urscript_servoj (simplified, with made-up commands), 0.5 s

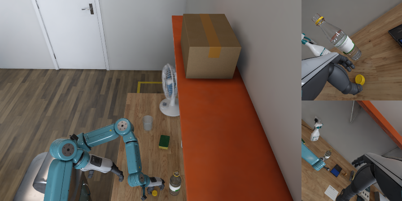R joints 162 15 -77 72 -70 115 -116, 341 -64 510, 0 0 -100, 100 0 0, 96, tips 15 -12 123, 21 106 124, 4 106 125. L joints 119 20 -117 106 68 -81 119, 534 113 38, 0 0 -100, -87 -50 0, 52, tips 15 -13 124, 24 -79 125, 6 -80 125. Torso joints 267. Camera 532 -504 1324, -3 73 -68, 100 3 -1
right: servoj([2.8333, 0.2596, -1.3496, 1.2529, -1.2258, 2.0071, -2.0194])
right: rq_move(0)
right: set_thumb([0.015, -0.012, 0.123])
right: set_index([0.021, 0.106, 0.124])
right: set_middle([0.004, 0.106, 0.125])
left: servoj([2.0731, 0.3505, -2.0508, 1.8483, 1.1857, -1.4192, 2.0723])
left: rq_move(118)
left: set_thumb([0.015, -0.013, 0.124])
left: set_index([0.024, -0.079, 0.125])
left: set_middle([0.006, -0.080, 0.125])
set_torso([0.267])

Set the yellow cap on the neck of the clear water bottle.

left: servoj([2.0593, 0.3449, -2.0574, 1.8411, 1.1723, -1.4116, 2.0798])
left: rq_move(116)
left: set_thumb([0.015, -0.014, 0.124])
left: set_index([0.024, -0.080, 0.125])
left: set_middle([0.007, -0.081, 0.125])
